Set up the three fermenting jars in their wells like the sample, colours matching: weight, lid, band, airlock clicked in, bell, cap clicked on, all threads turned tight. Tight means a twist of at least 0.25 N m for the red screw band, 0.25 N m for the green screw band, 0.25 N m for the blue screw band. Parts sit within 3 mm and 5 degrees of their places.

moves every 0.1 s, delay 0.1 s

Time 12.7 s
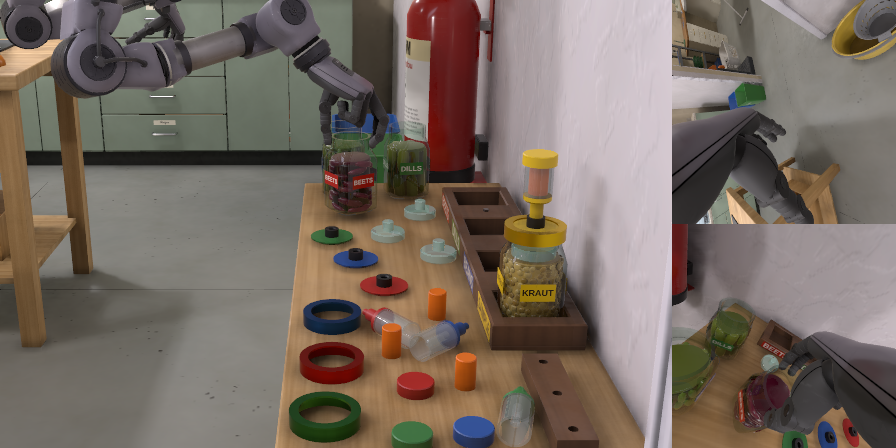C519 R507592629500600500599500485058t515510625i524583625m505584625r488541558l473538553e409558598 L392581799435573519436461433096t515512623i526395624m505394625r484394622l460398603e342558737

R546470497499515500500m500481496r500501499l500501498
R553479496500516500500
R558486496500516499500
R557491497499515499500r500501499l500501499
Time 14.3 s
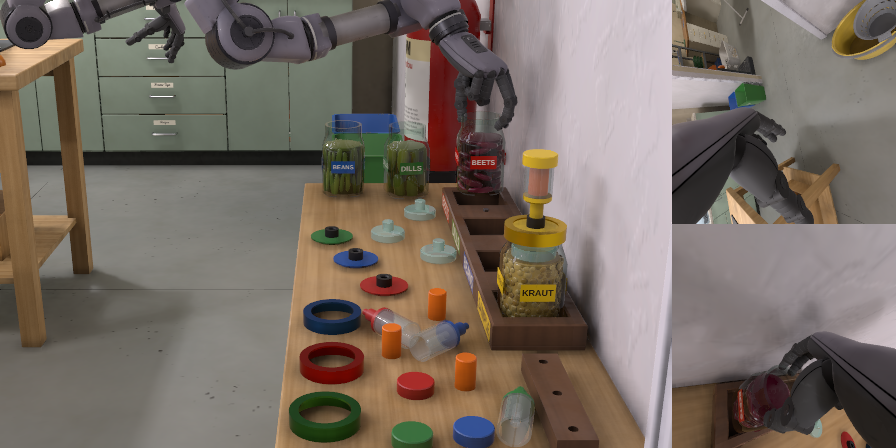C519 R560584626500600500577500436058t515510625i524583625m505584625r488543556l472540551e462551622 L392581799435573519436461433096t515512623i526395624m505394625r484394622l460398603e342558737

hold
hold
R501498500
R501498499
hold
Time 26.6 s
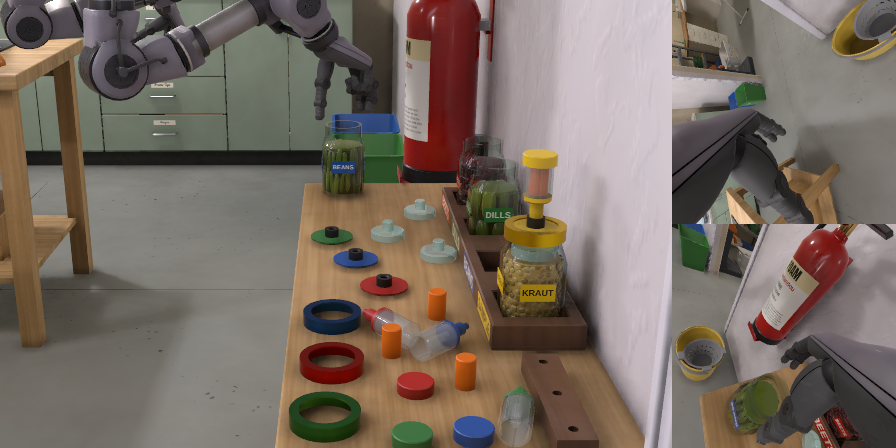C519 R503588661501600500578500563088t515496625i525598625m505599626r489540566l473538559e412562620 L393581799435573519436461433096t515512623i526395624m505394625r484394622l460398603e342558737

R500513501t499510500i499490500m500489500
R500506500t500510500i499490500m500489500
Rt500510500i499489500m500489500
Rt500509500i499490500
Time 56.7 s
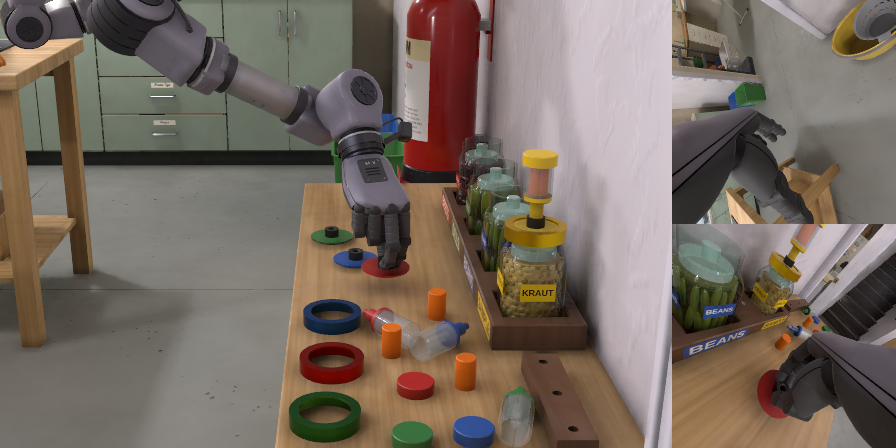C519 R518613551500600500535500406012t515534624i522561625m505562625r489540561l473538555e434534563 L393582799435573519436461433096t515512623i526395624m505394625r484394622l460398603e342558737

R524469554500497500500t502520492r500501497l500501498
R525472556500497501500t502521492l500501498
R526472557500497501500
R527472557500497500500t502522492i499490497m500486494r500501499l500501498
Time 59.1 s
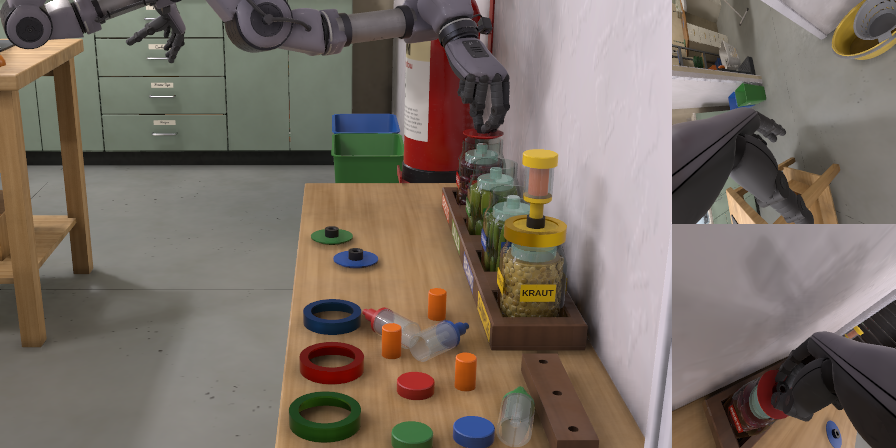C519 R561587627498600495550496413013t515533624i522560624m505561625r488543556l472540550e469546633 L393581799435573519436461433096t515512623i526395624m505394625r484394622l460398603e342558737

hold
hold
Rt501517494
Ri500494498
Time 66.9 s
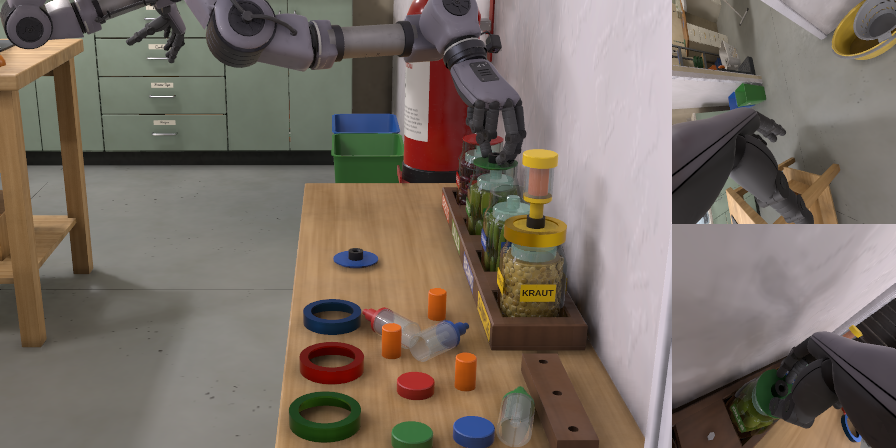C519 R560589590501600496550496413034t515523624i523572625m505572625r488542559l473539554e465545603 L393581799435573519436461433096t515512623i526395624m505394625r484394622l460398603e342558737

R477486489498501498500t500498500r500499505l500499504
R458498482497502497500t500503500r500499504l500499504
R447515480
R447525483
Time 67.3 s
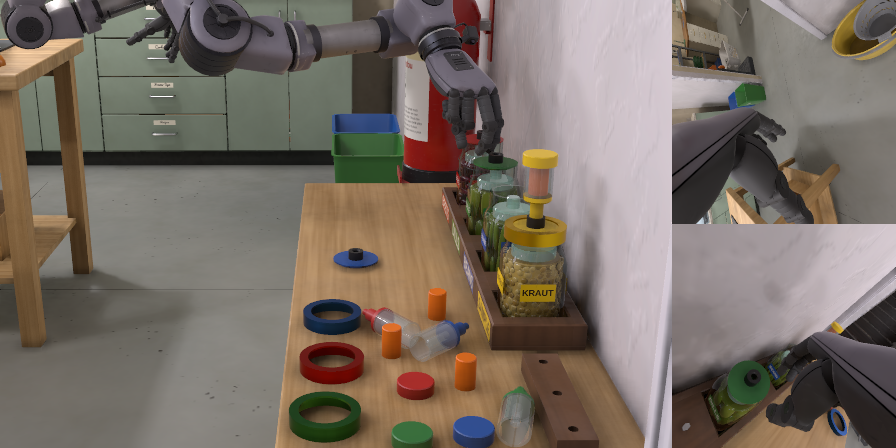C519 R548585585504600493548492413040t515519624i523574625m505574625r489540565l473538559e456546593 L393581799435573519436461433096t515512623i526395624m505394625r484394622l460398603e342558737

R449532485501500502500r500500501
R450534486501499503500
R451535487502499502500
R452535487503499502500
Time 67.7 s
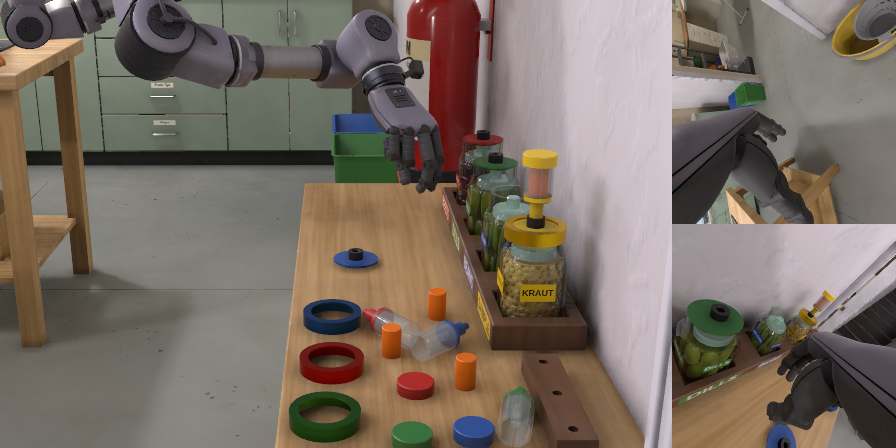C519 R527598579502600493549493413039t515520624i523574625m505574625r489540566l473538559e438545577 L393581799435574519436461433096t515512623i526395624m505394625r484394622l460398603e342558737

R458533488504499502500
R466529490504499502500
R477522494503500501500
R485516496502500501500
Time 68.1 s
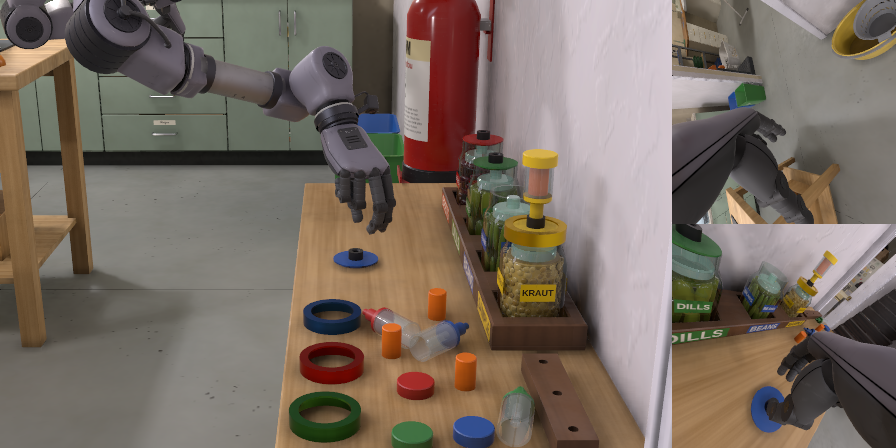C519 R510611574500600498550498413038t515520624i523574625m505574625r489540566l473538559e424541569 L393581799435574519436461433096t515512623i526395624m505394625r484394622l460398603e342558737

R494508498
R498503499501500500500
hold
hold
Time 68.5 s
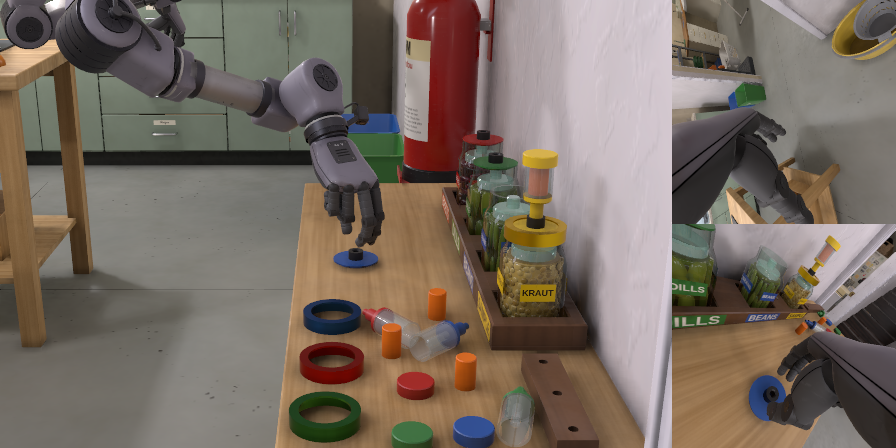C519 R507615574500600500550500413038t515520624i523574625m505574625r489540566l473538559e421541569 L393581799435573519436461433096t515512623i526395624m505394625r484394622l460398603e342558737

R501510500t500501500i500499500m500498500
R501520500t500505500i500495500m500494500
R500520501t500508500i499492500m500491500
R500511500t499511500i499490500m500490500
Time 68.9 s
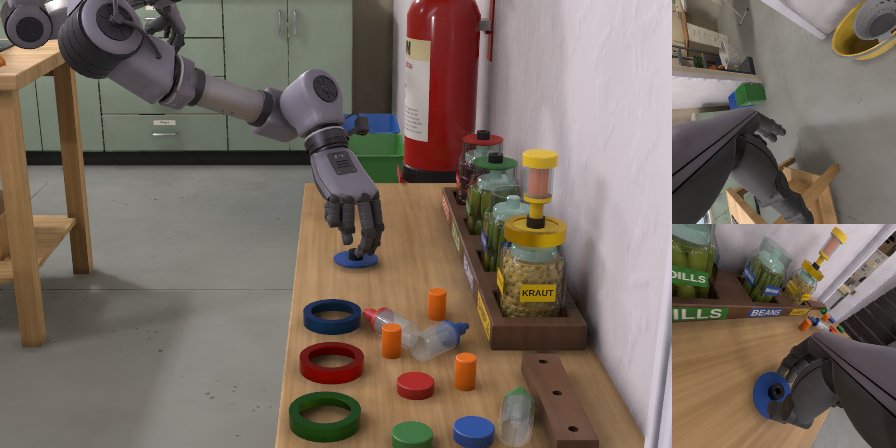C519 R507620574500600500550500413033t515523624i523571625m505570625r489540566l473538559e420544572 L393581799435573519436461433096t515512623i526395624m505394625r484394622l460398603e342558737

R500504499t500510500m500495500
Rt500504500i500495500m500494500
Ri500496500m500499500
Rt502516494i499491497m500490496r500500499l500500499
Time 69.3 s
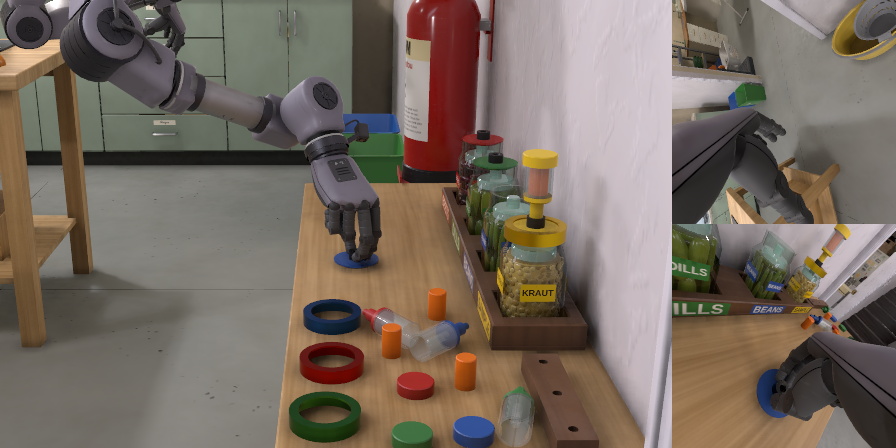C519 R508621574500600500550500413017t515531625i522563626m505563626r489540566l473538559e420545574 L393581799435574519436461433096t515512623i526395624m505394625r484394622l460398603e342558737

Rt504534484i499484493m500484491r500500497l500500497
R500499500t505538480i499482492m500481490
R501489500t503529487i499486495m500485493r500500497
R503476499t502522491i499489496m500488494r500500497l500500498
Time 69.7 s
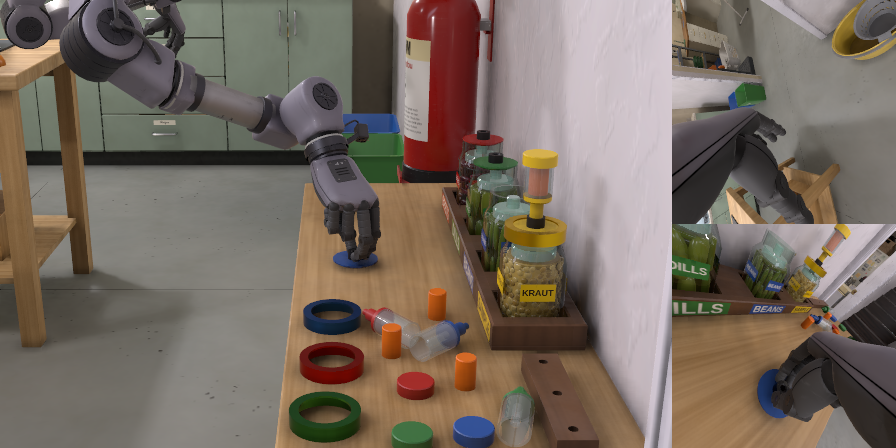C519 R507621574500600500550500413012t516534623i522560625m505561625r489540563l473538557e420545574 L393581799435573519436461433096t515512623i526395624m505394625r484394622l460398603e342558737

R515463495t502521492m500488495l500500498
R529456491500501500500t501518493i499491497m500489495r500500497l500500498
R542453488499502500500t501519493l500501498
R547456485t501515495i499493498m500491496r500501497l500501498
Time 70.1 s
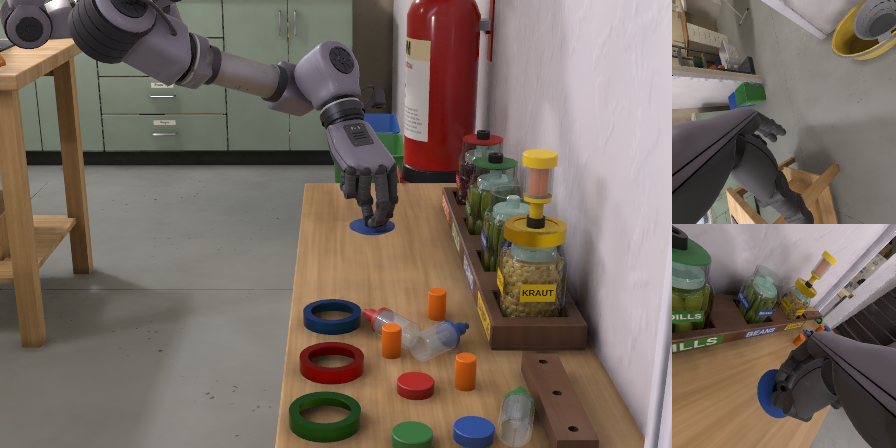C519 R516605571500600500549500413013t515534624i522561625m505562625r489540560l473538554e426537565 L393581799435574519436461433096t515512623i526395624m505394625r484394622l460398603e342558737

R550457484500501501500t501514495r500501497l500501498
R551459482500501500500t501515495l500501498
R553463480r500501498
R554471478t501517494i499492497m500490496l500501499
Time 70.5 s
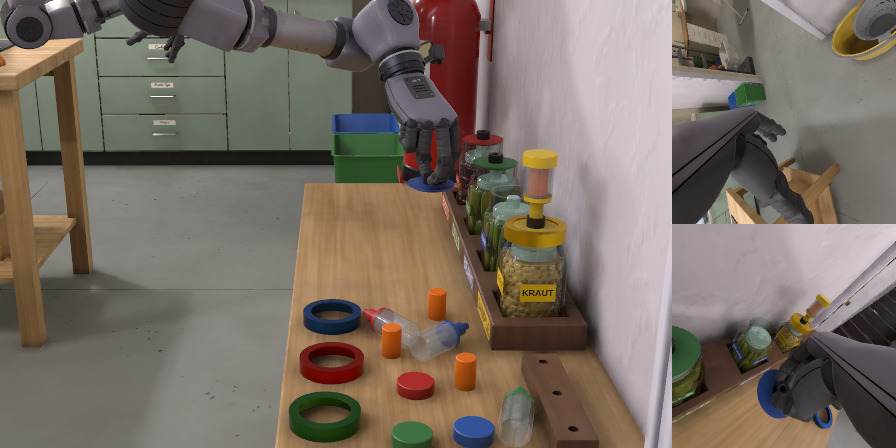C519 R534590565500600500548500412013t515533624i522561625m505562625r488541557l473539552e444528561 L393581799435574519436461433096t515512623i526395624m505394625r484394622l460398603e342558737

R551485478500499500500t502521492i499490496m500488495r500502499
R546499480500498499500t502524490i499489496m500487494
R533508485499498499500t503528488i499487495m500485493
R521510491499498500500
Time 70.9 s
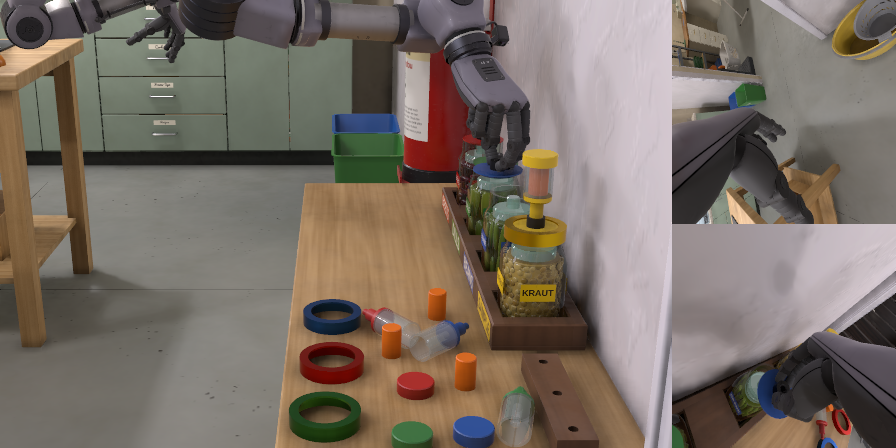C519 R555582556500600501548501413013t515533624i522560625m505561625r488543555l472540551e460531573 L393581799435574519436461433096t515512623i526395624m505394625r484394622l460398603e342558737

R510508496
hold
Rt503524490i499489496m500487493
R500501500t502516494i500493497m500490495l500501499
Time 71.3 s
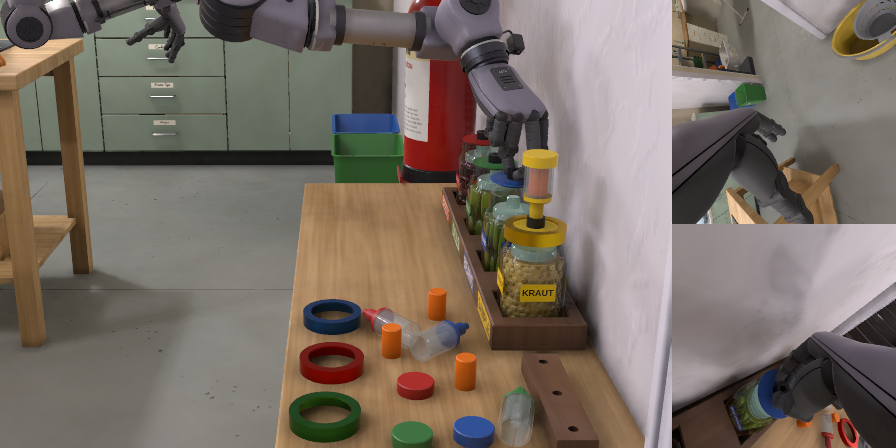C519 R561585554500600500550501413012t514534623i522560625m505562625r488543555l472540551e466532580 L393581799435573519436461433096t515512623i526395624m505394625r484394622l460398603e342558737

Ri500493498m500490496
Rt502516495m500491496
R500501501499500500500t503519494m500490496
R501505501498500501500t502519493i499491497m500489495
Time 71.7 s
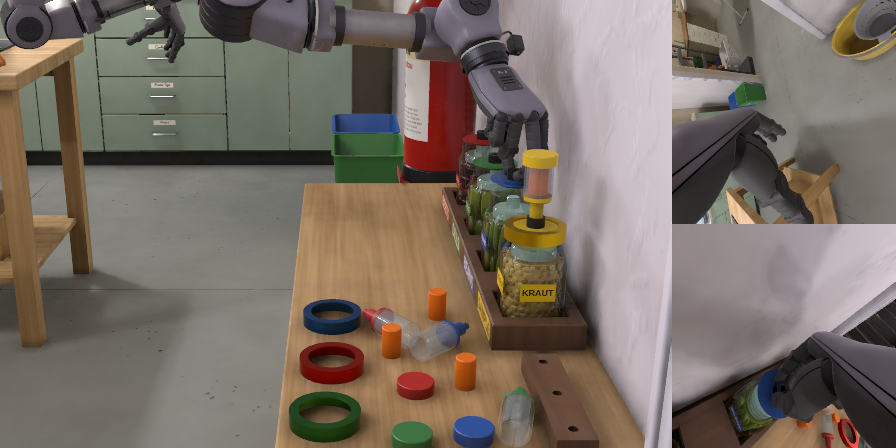C519 R561585554500600500550500413013t514533624i522560625m505562625r488543555l472541550e466532580 L393581799435573519436461433096t515512623i526395624m505394625r484394622l460398603e342558737

R501509502498500502500
R501510502t502518493i499492497
R500509501
R500506500
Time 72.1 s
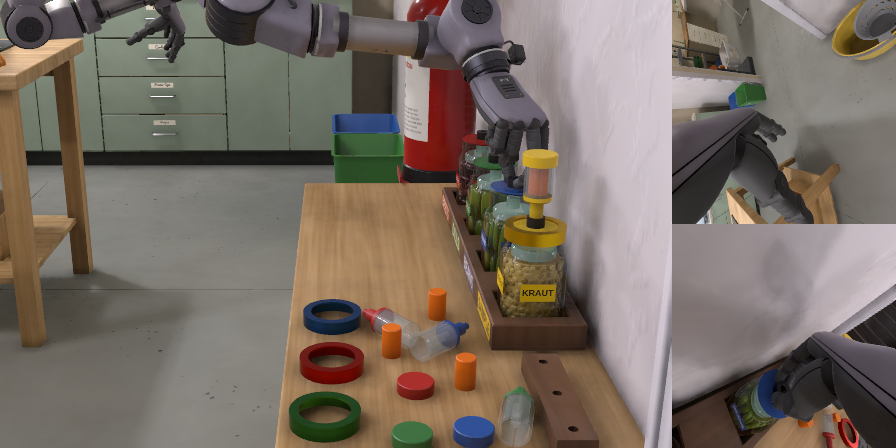C519 R561589554498600498550499413013t515533624i522560625m505562625r488543555l472541550e467534584 L393581799435573519436461433096t515512623i526395624m505394625r484394622l460398603e342558737

Rt502521493i499491497m500488495
Rt503522492i499490497
Rt503525490i499488496m500486494
Rt503520493i499491497m500488495
Rt501507498i500497499m500496498
Rt500499500i500501500m500501500
hold
Rt500499500i500501500m500501500
Rt500499500i500501500
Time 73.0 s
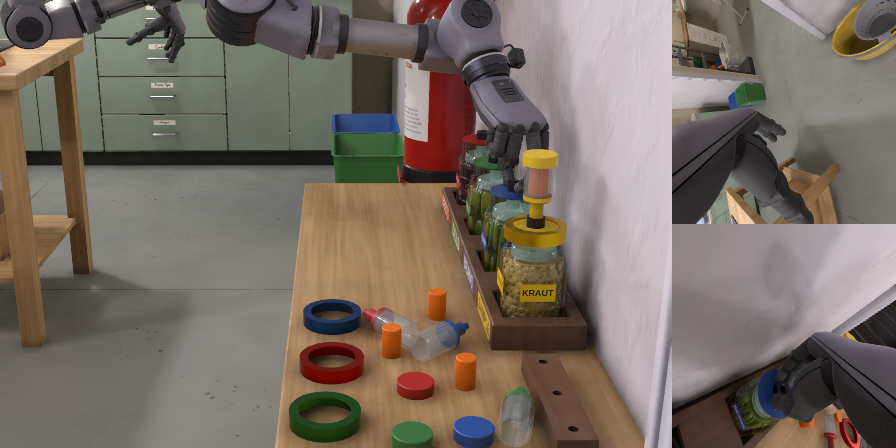C519 R561589554498600498550499413016t514532624i522562625m505564626r488543555l472541550e467534584 L393581799435573519436461433096t515512623i526395624m505394625r484394622l460398603e342558737

Rt500497500i500503500m500503500
Rt500492500i501508500m500507499r500499503l500499503
R499499500t501486501i501513500m500510500r500499505l500499504
R497491498t501482500i502518500m500511500r500499505l500499504
R492484494499501501500t501483500i501514500m500510500r500499505l500499504
R476491483498504502500t500489500i501510500m500510500r500499505l500499504
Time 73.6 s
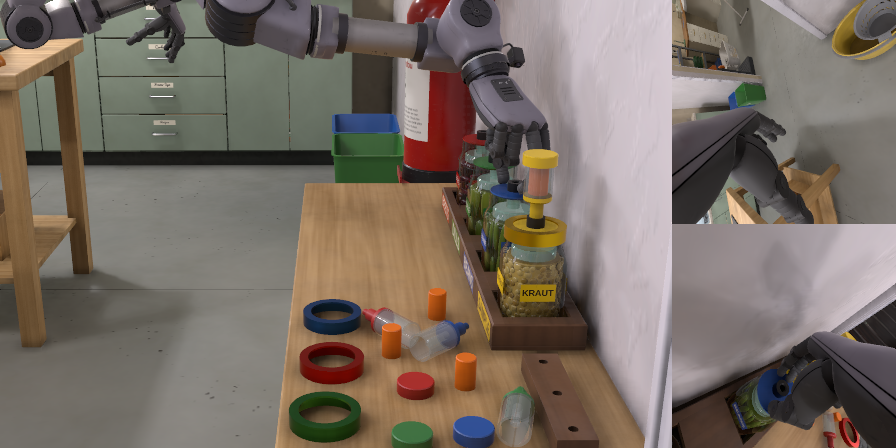C519 R561589554498600498550499413035t515522624i523572625m505572625r488542559l472540553e467534583 L393581799435573519436461433096t515512623i526395624m505394625r484394622l460398603e342558737

R460506473497506503500t500492500i501508500m500511500r500498504l500499504
R451516466497507504500t500492500i501509500m500511500r500499503l500499503
R452518462498506504500t500491500i501510500m500511500l500499502
R456520458499505503500t500489500i501510500m500511500
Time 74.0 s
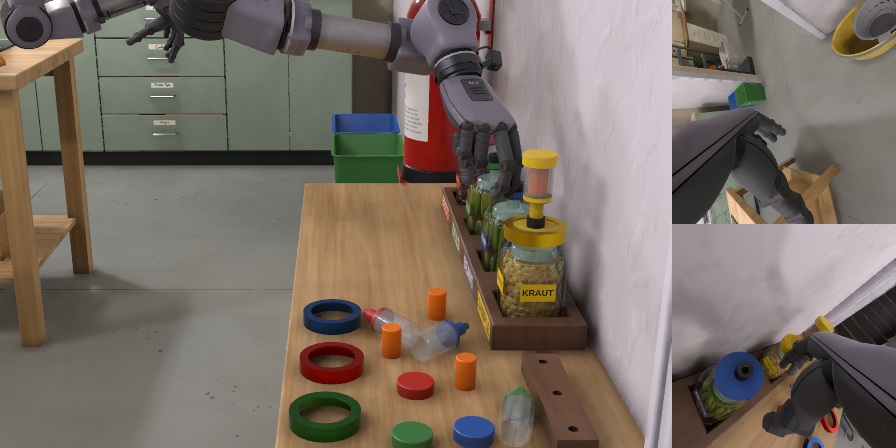C519 R546589544494600494544497410066t515506624i524588625m505587625r489540565l473538559e456529569 L393581799435573519436461433096t515512623i526395624m505394625r484394622l460398603e342558737

R458522455499505503500t500491500i501508500m500509500
R461522455500504502500
R462522453500503502500
R463521453501502501500
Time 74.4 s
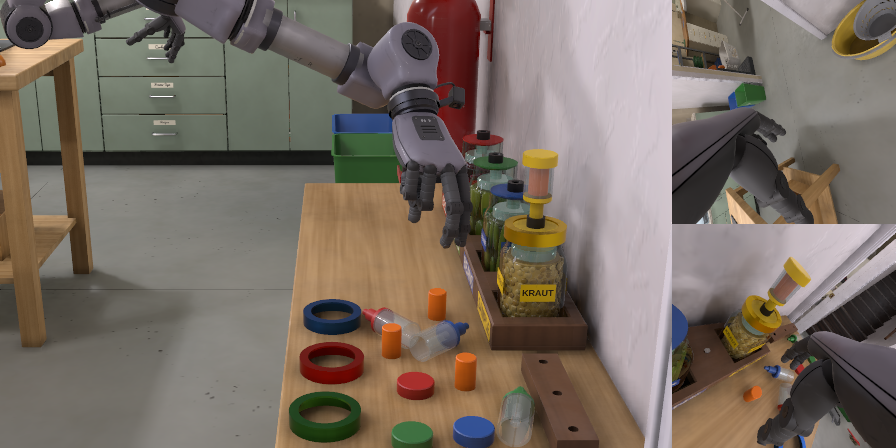C519 R531596529490599493538497407088t515495624i525599625m505598625r489541566l473538560e446520557 L393581799435574519436461433096t515512623i526395624m505394625r484394622l460398603e342558737

R463522453501502499500
R462522453502502497500
R461522454502501496500
R465519460502501495500
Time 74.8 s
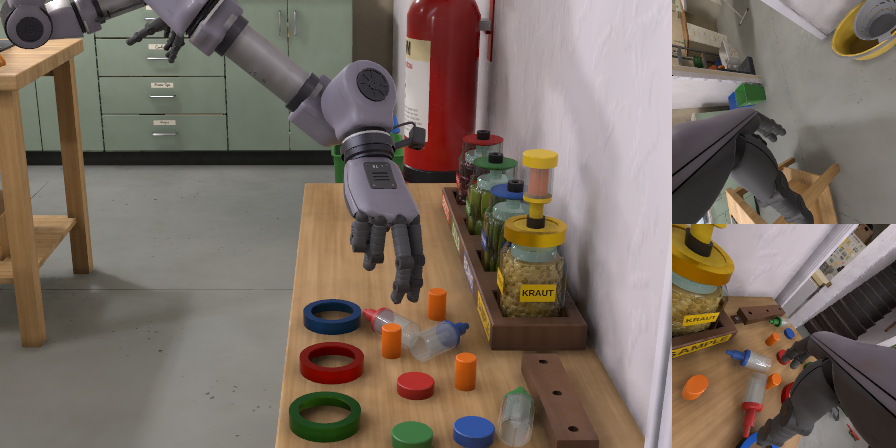C519 R515605509490599495535499406090t515494624i525599625m505599625r489541566l473538560e440516553 L393581799435574519436461433096t515512623i526395624m505394625r484394622l460398603e342558737

R470518467502500495500
R479515476502500495500
R486511484501500496500
R493505493501500497500
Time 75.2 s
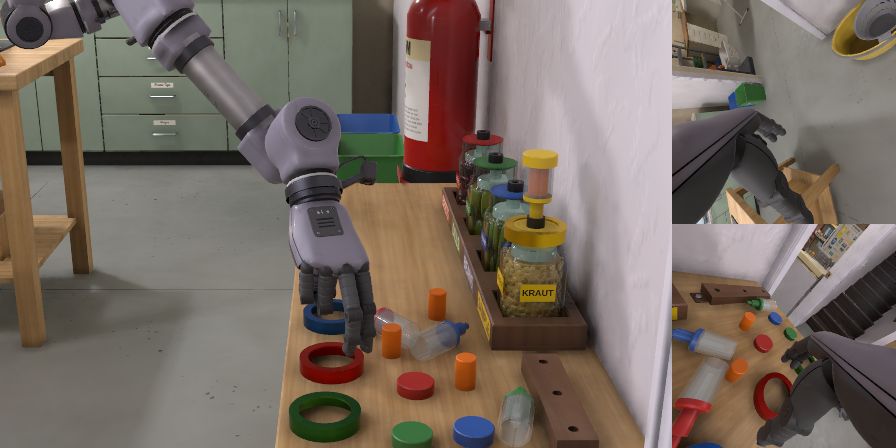C519 R501614492498600499534500406090t515494624i525599625m505599625r489541566l473538560e436520553 L393581799435574519436461433096t515512623i526395624m505394625r484394622l460398603e342558737

R497502498500500499500
hold
hold
R500510499t500503500i500497500m500498500
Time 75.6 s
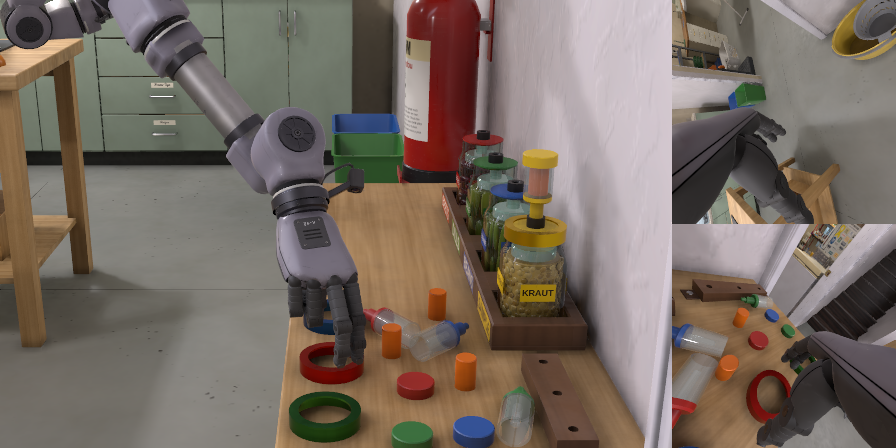C519 R499616490500600500534500406090t515494624i525599625m505599625r489541566l473538560e435521554 L393581799435573519436461433096t515512623i526395624m505394625r484394622l460398603e342558737

R500519499t500507500i499493500m500495500
R500519501t500510500i499491500m500491500
R501511501t500511500i499490500m500490500
R500505499t500511500i499490500m500489500
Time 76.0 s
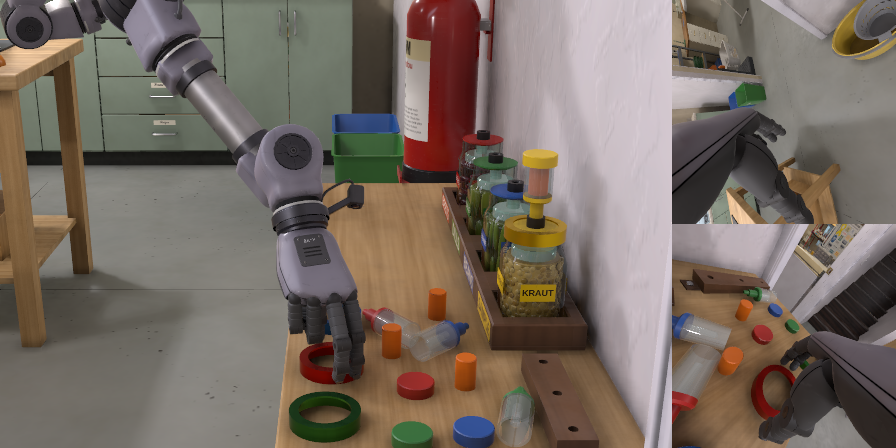C519 R499621490500600500534500406078t515501624i525593625m505594625r489541566l473538560e439529560 L393581799435573519436461433096t515512623i526395624m505394625r484394622l460398603e342558737

Rt500506500i499494500m500489500
Rt500506501i500498501m500499500
Rt501515500i500495500m500497499r500500498l500500498
Rt501524499i499492500m500494499r500500497
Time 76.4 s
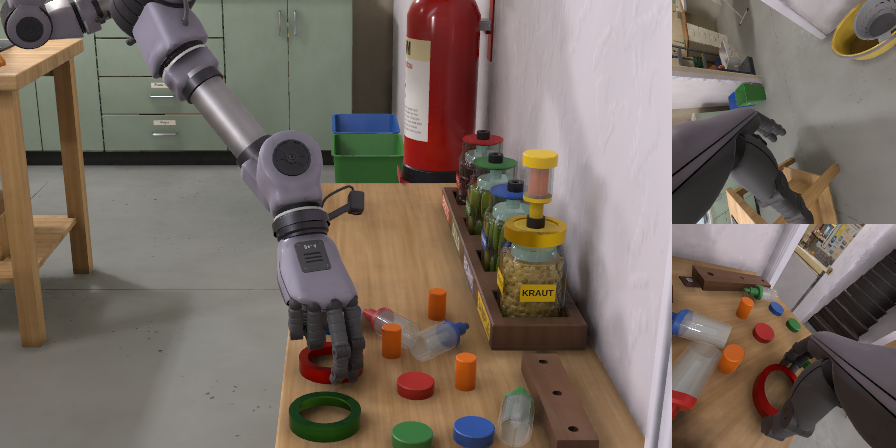C519 R499622490500600500534500406068t515505624i524588625m505588626r489541566l473538560e441530562 L393581799435573519436461433096t515512623i526395624m505394625r484394622l460398603e342558737

R500499500i499489500m500491499l500500497
R501488500t502522498i499488500m500489499r500500497
R502477504500498500500r500500497l500500498
R509469518499490500500l500500498
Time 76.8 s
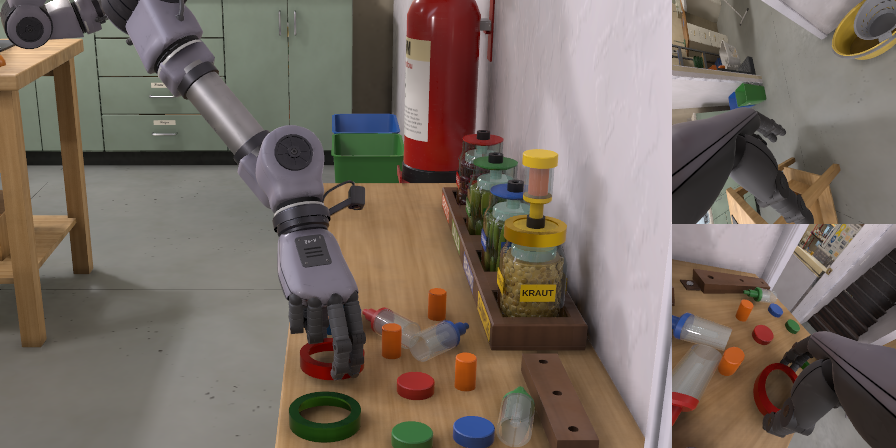C519 R499619490500600500534500406066t514507624i524588625m505589625r489541562l473538556e439528560 L393581799435573519436461433096t515512623i526395624m505394625r484394622l460398603e342558737

R516471538500482501500r500500497l500500498
R522479555500479502500
R526487562501478501500r500501497l500501498
R527493566501478501500
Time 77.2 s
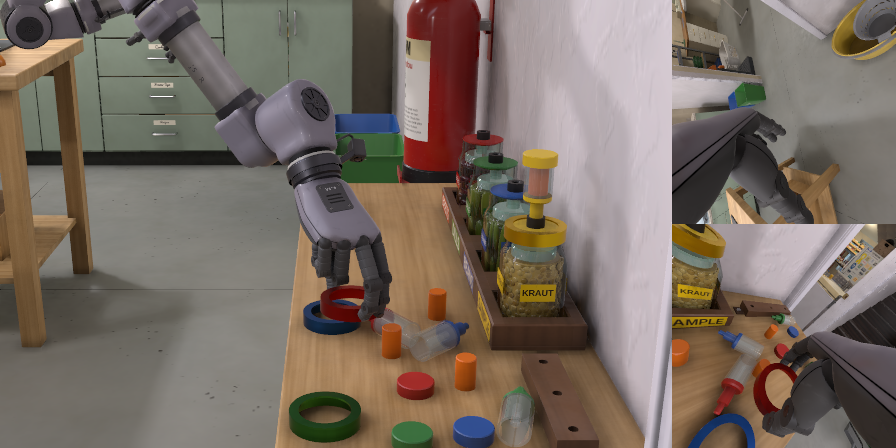C519 R506609506499600498556499417066t515507624i524588625m505589625r488541559l473538554e433508547 L393582799435573519436461433096t515512623i526395624m505394625r484394622l460398603e342558737

R527495566501478501500
R526496566501477500500r500501499l500501498
R524496564502477500500
R522493564501476500500
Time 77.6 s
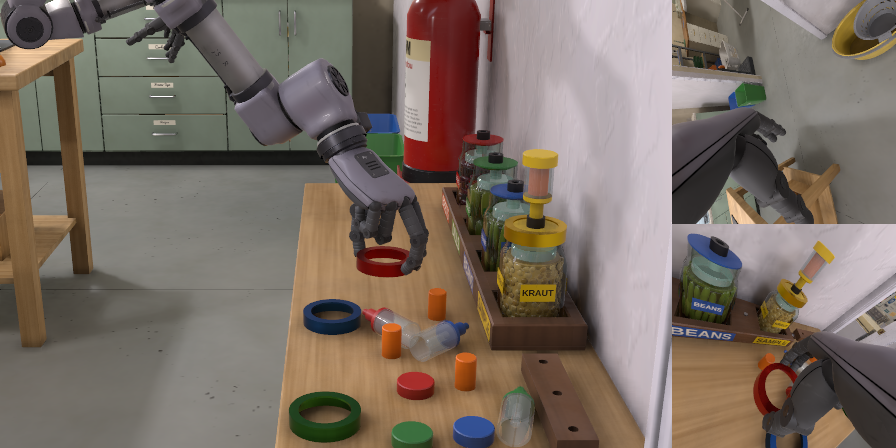C519 R516607530498600498577500436066t515507624i524588625m505589625r488542557l473539553e437503546 L393581799435573519436461433096t515512623i526395624m505394625r484394622l460398603e342558737

R522491566501475500500
R520488565501473500500
R519486565501472500500
R519482563501470501500
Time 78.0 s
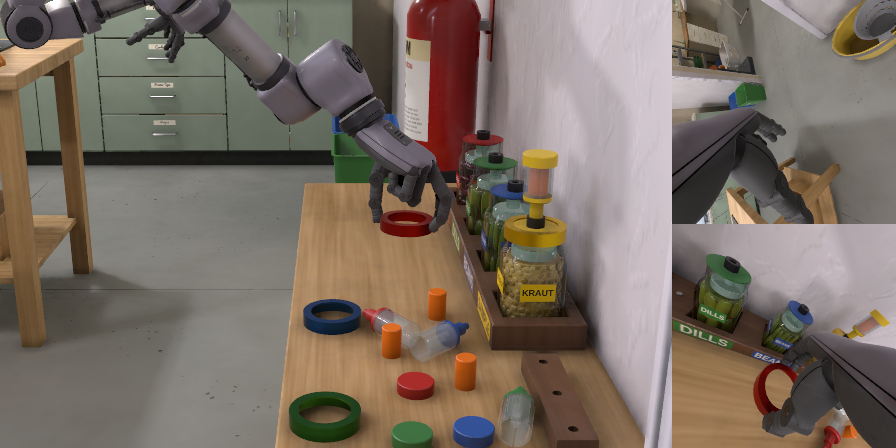C519 R525603561499600498596501472066t515507624i524588625m505589625r488542556l472540551e438507547 L393581799435573519436461433096t515512623i526395624m505394625r484394622l460398603e342558737

R518480564501469501500
R517478559501469500500
R517477556501469500500
R519478550500470500500
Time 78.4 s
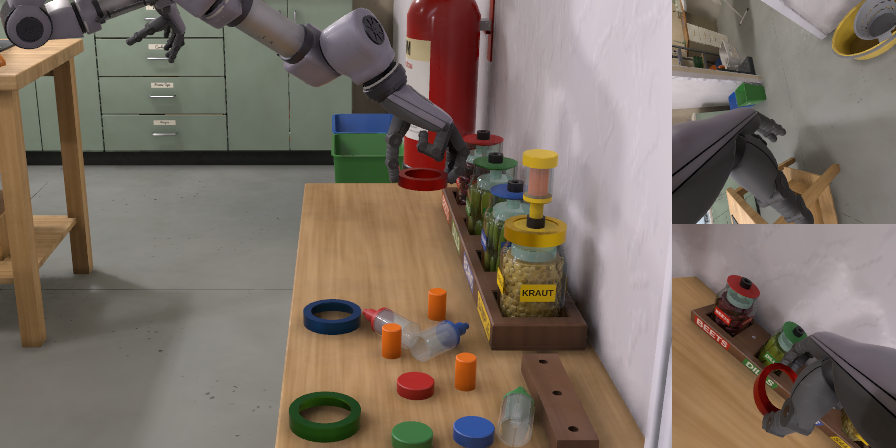C519 R533594586499600499599502516066t515507624i524588625m505589625r488542556l472540551e441511550 L393581799435573519436461433096t515512623i526395624m505394625r484394622l460398603e342558737

R521479544500471500500
R522481540500470499500
R523483536500470499500
R524486534501469500500
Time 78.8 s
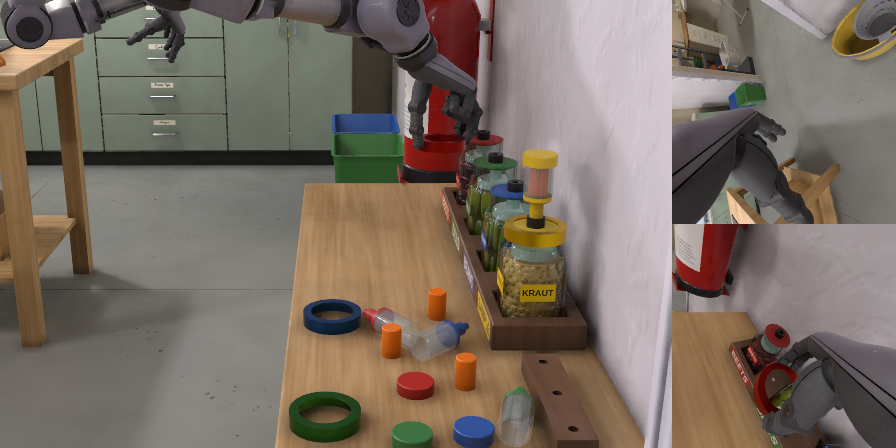C519 R540586603500600498586501550066t515507624i524588625m505589625r488542556l472540551e448519557 L393581799435573519436461433096t515512623i526395624m505394625r484394622l460398603e342558737

R527487533501467500500
R527491530501465500500
R526496528500463499500
R523502524500463499500
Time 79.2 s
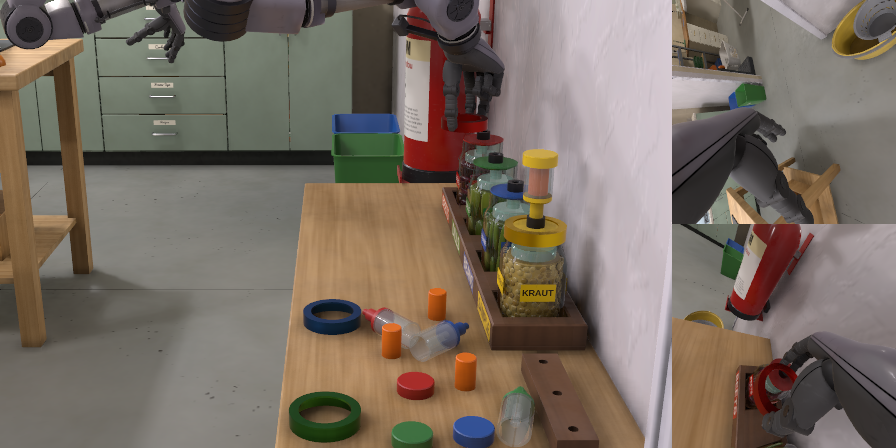C519 R552581618500600500549500587066t515507624i524588625m505589625r488542556l472540551e461531575 L393581799435573519436461433096t515512623i526395624m505394625r484394622l460398603e342558737

R520507520500464500500
R514507515500472500500
R509505509499481500500
R504504503499490500500
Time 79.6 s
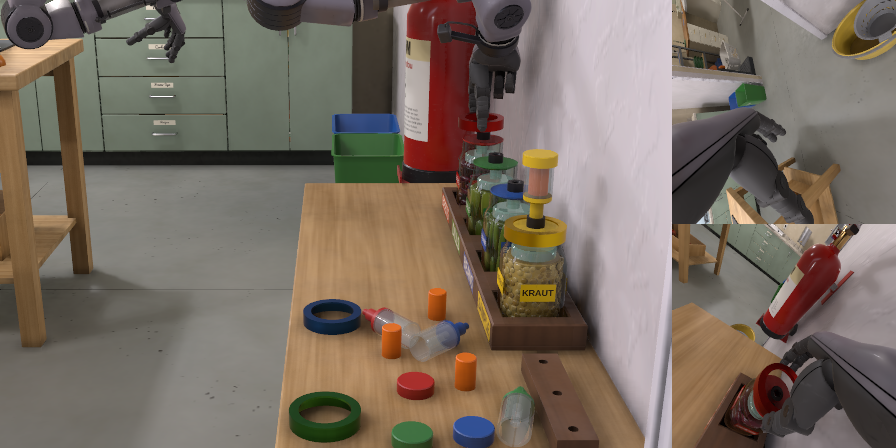C519 R559583625500600501509499600066t515507624i524588625m505589625r488542556l472540551e480531599 L393581799435573519436461433096t515512623i526395624m505394625r484394622l460398603e342558737

hold
hold
hold
hold
hold
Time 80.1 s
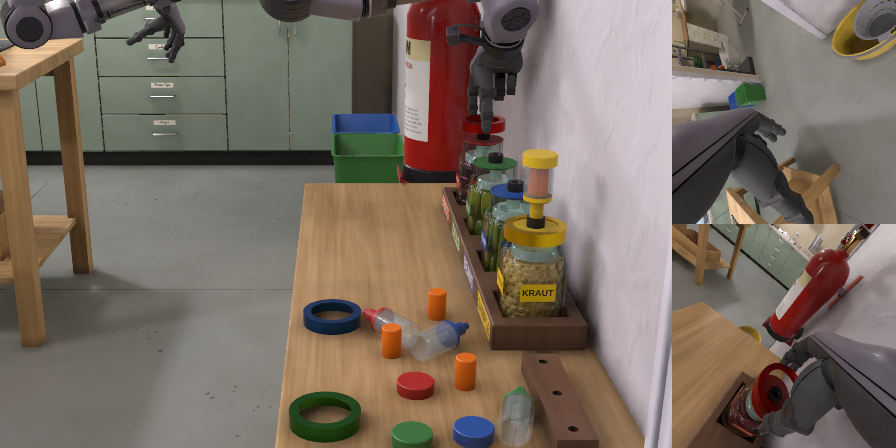C519 R560584626500600500500500600066t515507624i524588625m505589625r488542556l472540551e483529604 L393581799435573519436461433096t515512623i526395624m505394625r484394622l460398603e342558737

R500499499
hold
hold
hold
R501507499500500501500
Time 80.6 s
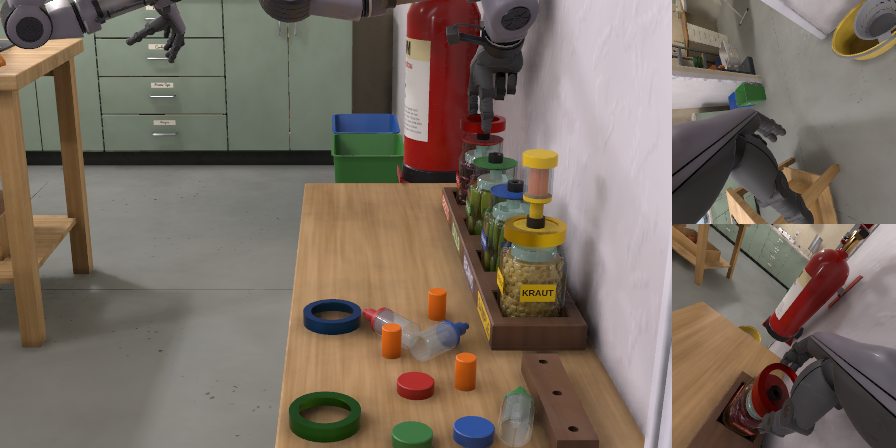C519 R560584626500600500500500600066t515507624i524588625m505589625r488542556l472540551e483529604 L393581799435573519436461433096t515512623i526395624m505394625r484394622l460398603e342558737

R501514498
R501515499
R500512499499503500500
R501506499499519500500
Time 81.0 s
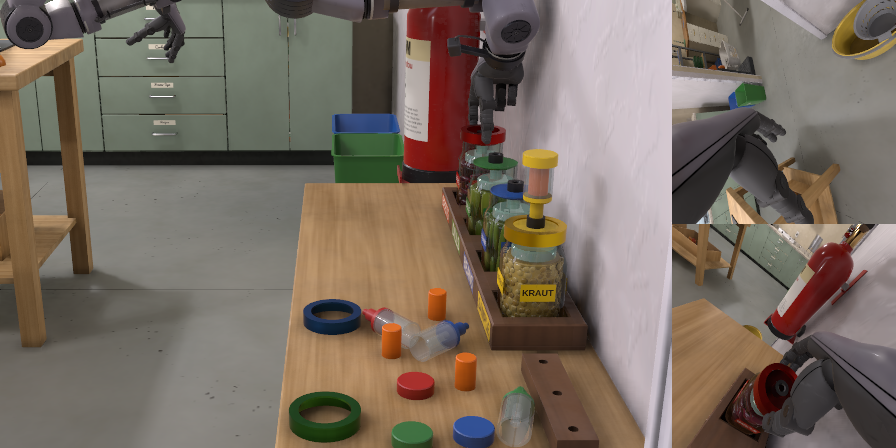C519 R560589625499600500501500600066t515507624i524588625m505589625r488542556l472540551e485528606 L393581799435573519436461433096t515512623i526395624m505394625r484394622l460398603e342558737

R500503499500537500500
R499502499500548500500
R498502500500553500500
R499501500500557499500
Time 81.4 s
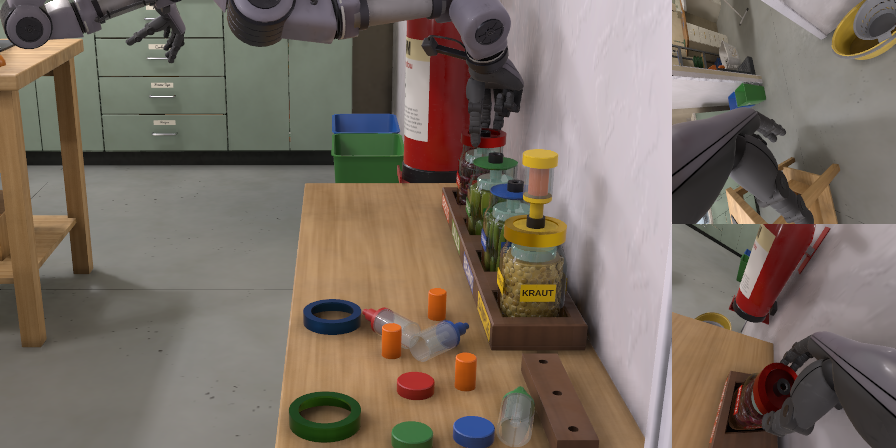C519 R560590625499600500543501590066t515507624i524588625m505589625r488542556l472540551e473536597 L393581799435573519436461433096t515512623i526395624m505394625r484394622l460398603e342558737

R499501500500558499500
R499501501500559499500
R500501501500557499500
R500501500499558500500
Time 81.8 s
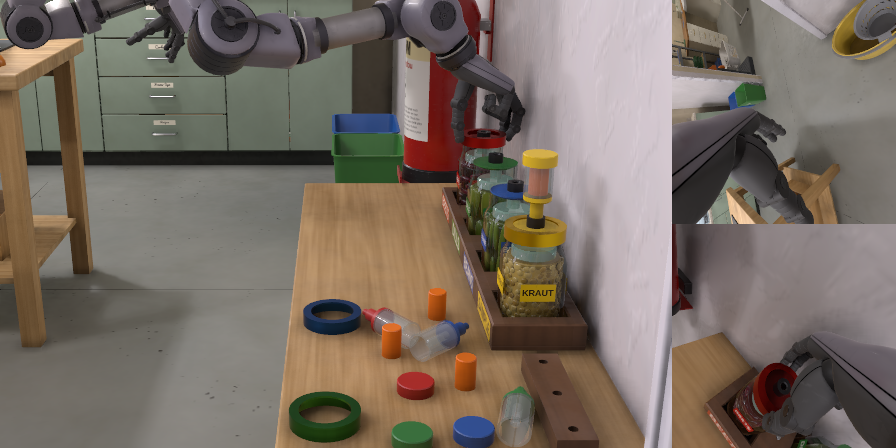C519 R560590626500600501598500520066t515508624i524588625m505589625r488542556l472540551e459547598 L393581799435573519436461433096t515512623i526395624m505394625r484394622l460398603e342558737

R500501500499558500500
R500501500499559500500
R500501500499558500500
R501501500499558501500
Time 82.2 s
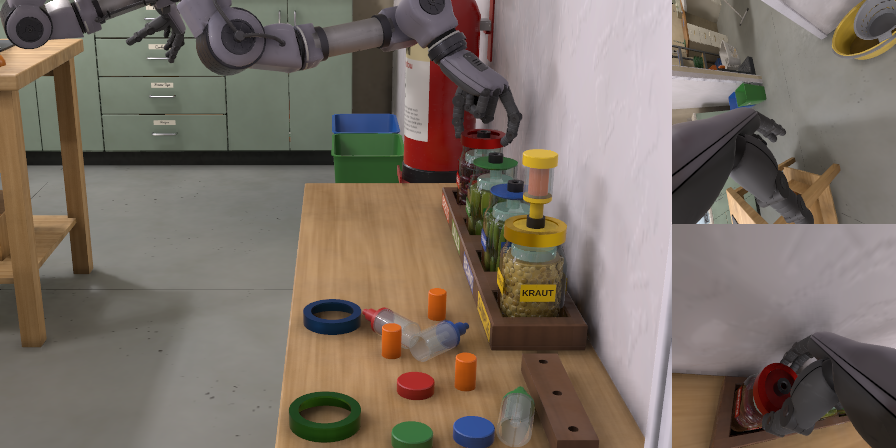C519 R560591626501600502581500442066t515507624i524588625m505589625r488542556l472540551e459552617 L393581799435573519436461433096t515512623i526395624m505394625r484394622l460398603e342558737

R500501500499558501500
R500500500499544501500
R499500500499521500500
hold
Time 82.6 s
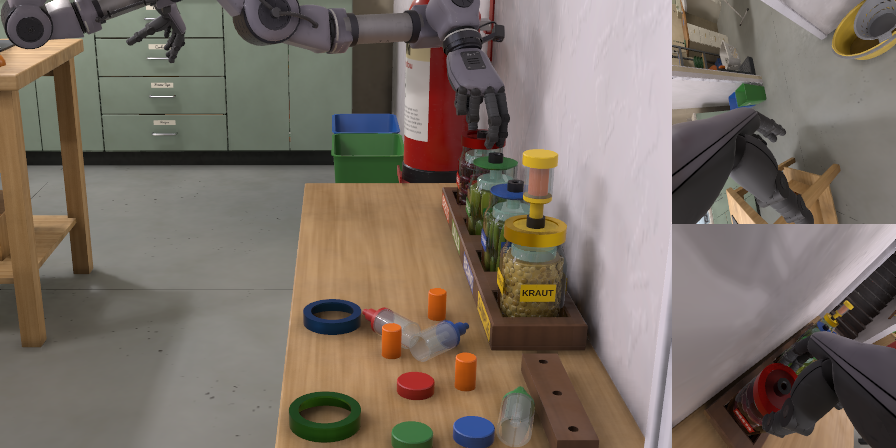C519 R561591626501600501525500403066t515507624i524588625m505588625r488542556l472540551e472544634 L393581799435573519436461433096t515512623i526395624m505394625r484394622l460398603e342558737

R499500499499501501500
hold
hold
Rt502521498i499489500m500490499r500501499l500501499
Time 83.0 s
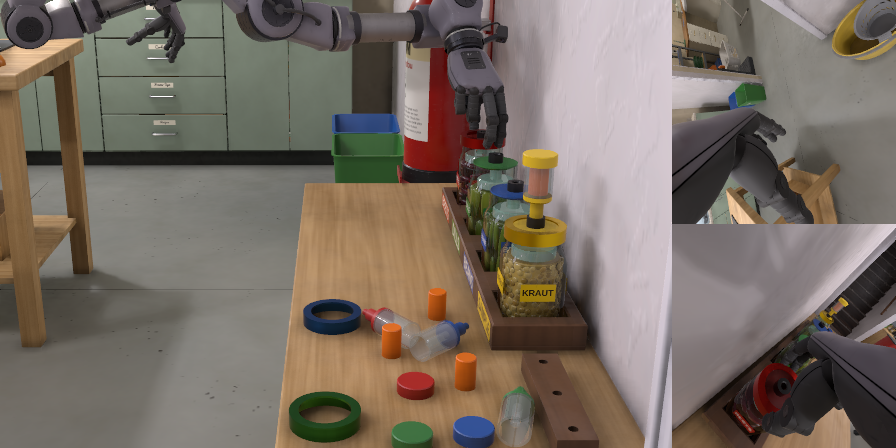C519 R560591626501600500524500403066t515507624i524588625m505588625r488542556l472540551e473542635 L393581799435574519436461433096t515512623i526395624m505394625r484394622l460398603e342558737

R500500499500499500500t501510500i500495500m500495500
Rt499500500i500501500m500500501r500499500l500499500
R500500499500497501500t499500500m500501500r500499501l500499501
R500501499500492501500t499500500i500501500
R500501499500474500500t499500500i500501500m500501499
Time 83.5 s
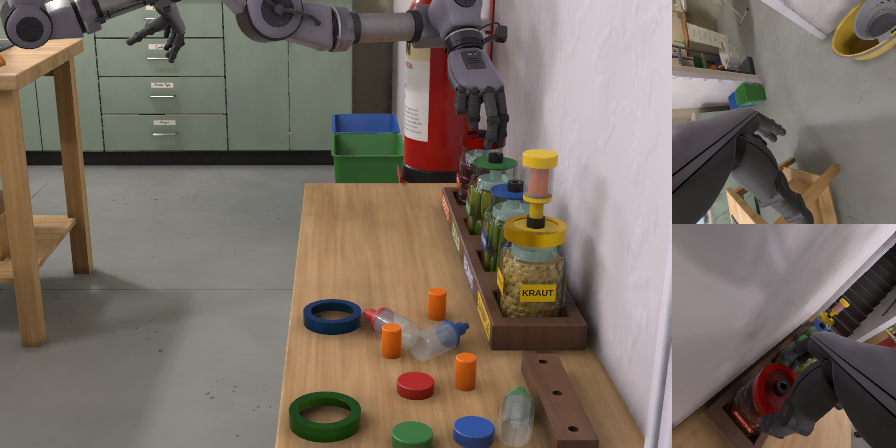C519 R560591626501600500525500403069t516505624i524589625m505589626r488542556l472540551e473543635 L393581799435573519436461433096t515512623i526395624m505394625r484394622l460398603e342558737

R500501500500455500500t500499500i500502500m500502500
R499501500500445500500t500495500i500505500m500505500r500500501l500500501
R500499500500443499500t500495500i500504500m500504500r500499505l500499504
R500499500501443499500r500498506l500499505
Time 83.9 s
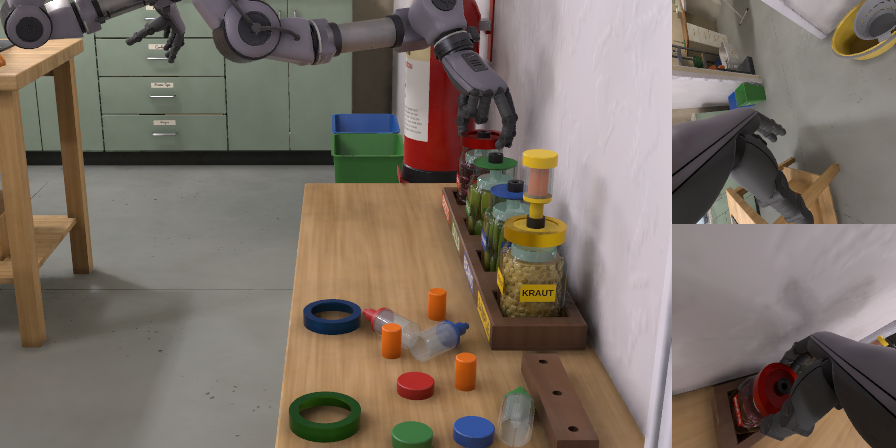C519 R560591626499600500572501430074t515503624i525591625m505592625r488542557l472539552e463550625 L392581799435573519436461433096t515512623i526395624m505394625r484394622l460398603e342558737

R499499500501443500500t500499500r500498506l500499505
R499499501501444500500r500499505l500499504
R500499501501443499500
R500499500501443499500
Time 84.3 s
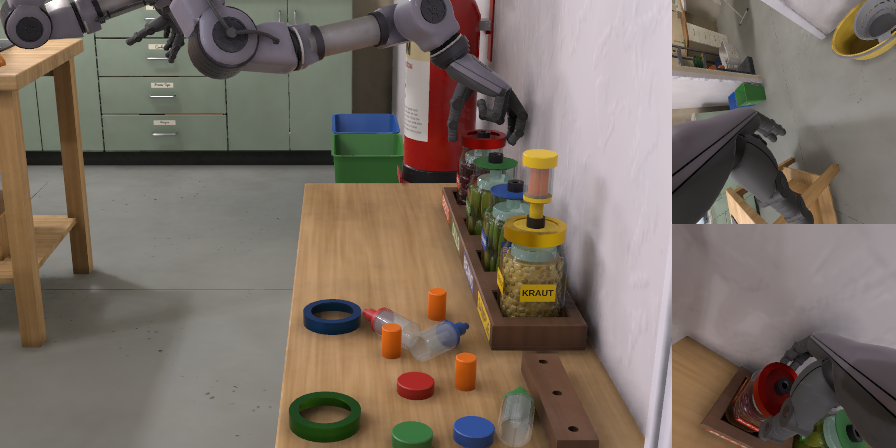C519 R560591626499600499600501504080t515499624i525594625m505594625r489540564l473538558e458550605 L393581799435574519436461433096t515512623i526395624m505394625r484394622l460398603e342558737

R500498500501442500500l500500501
R501498500501443500500
R501499500501445500500
R501499500501447500500
